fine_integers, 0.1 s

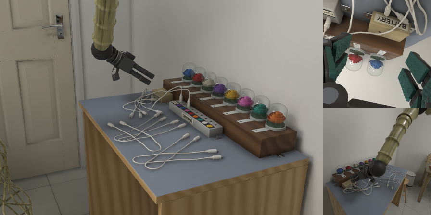R 763 179 125, 80 17 -58, -21 98 0, 86. Base. Camera 460 -1414 591, 22 91 -35, 97 -23 1
76266,17872,12453,-2352,21741,1195,8594,0,0,0

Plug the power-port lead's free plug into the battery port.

76406,17874,12241,-2366,21764,1262,8595,8,0,0
